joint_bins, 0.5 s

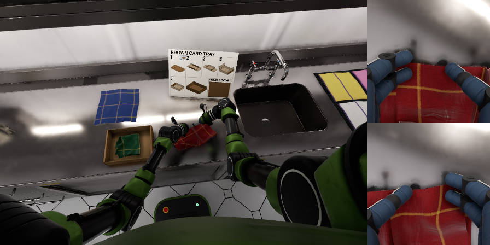R joints 9 15 64 49 -91 45, 577 -179 26, 30 24 -92, 40 -91 -11, 40, tips 0 -29 145, 12 28 147, -12 28 146. L joints -31 5 78 23 -38 125, 524 -50 27, 32 2 -95, 37 -92 10, 40, tips 0 29 145, 12 -28 146, -12 -28 146. Torso joints 840. Base. Camera 99 -11 928, 48 -7 -88, -15 -99 0

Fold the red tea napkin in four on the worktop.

128 129 124 128 130 126 80 128 128 128 128 128 128 128 128 128 128 129 125 129 129 126 80 128 128 128 128 128 128 128 128 128 128 128 128 128
